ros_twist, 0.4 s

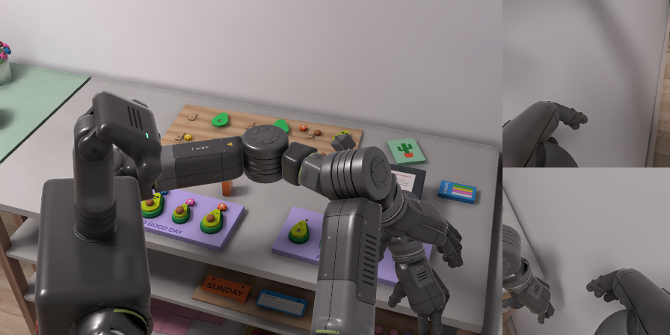R 519 -178 328, 0 0 -100, 100 0 0, 96, tips 15 -12 123, 21 106 124, 4 106 125, -13 107 122, -28 104 102. L 583 -125 66, 0 0 -100, -23 97 0, 96, tips 15 12 123, 24 -105 125, 6 -105 126, -10 -40 66, -21 -39 60. Base. Camera 173 -760 1034, 14 76 -63, 98 -21 -3

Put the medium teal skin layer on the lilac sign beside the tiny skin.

right_twist: {linear: {x: 0.000, y: 0.000, z: 0.000}, angular: {x: 0.00, y: 0.00, z: 0.00}}
right_gripper: {position: 0.096}
right_thumb: {thumb_x: 0.000, thumb_y: 0.000, thumb_z: 0.000}
right_index: {index_x: 0.000, index_y: 0.000, index_z: 0.000}
right_middle: {middle_x: 0.000, middle_y: 0.000, middle_z: 0.000}
right_ring: {ring_x: 0.000, ring_y: 0.000, ring_z: 0.000}
right_little: {little_x: 0.000, little_y: 0.000, little_z: 0.000}
left_twist: {linear: {x: -0.015, y: 0.053, z: 0.035}, angular: {x: 0.00, y: 0.00, z: 0.04}}
left_gripper: {position: 0.096}
left_thumb: {thumb_x: 0.000, thumb_y: 0.000, thumb_z: 0.000}
left_index: {index_x: 0.000, index_y: 0.000, index_z: 0.000}
left_middle: {middle_x: 0.000, middle_y: -0.002, middle_z: 0.000}
left_ring: {ring_x: 0.000, ring_y: 0.000, ring_z: 0.000}
left_little: {little_x: 0.000, little_y: 0.000, little_z: 0.000}
cmd_vel: {linear: {x: 0.000, y: 0.000}, angular: {z: 0.000}}
